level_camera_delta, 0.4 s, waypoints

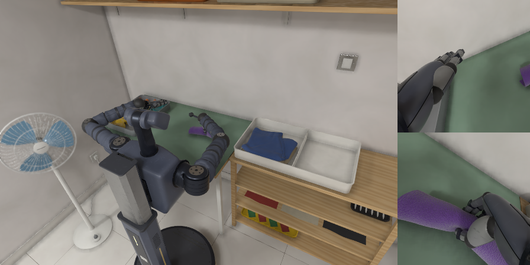R -42 1077 1439, -15 98 9, 51 0 86, 18, tips 16 32 123, 21 65 125, 4 64 125, -13 61 122, -28 63 110. L -346 918 1475, 25 95 18, -32 26 -91, 30, tips 56 -104 75, 27 -144 96, 4 -153 102, -18 -145 97, -40 -123 85. Base. Camera 1880, -6 60 80, 100 9 0

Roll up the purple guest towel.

R498478497500500500484t500506499i500496500m500498500r500499499l500498500 L500500500500500500499t500500500i500500500m500500500r500500500l500500500 B500500500
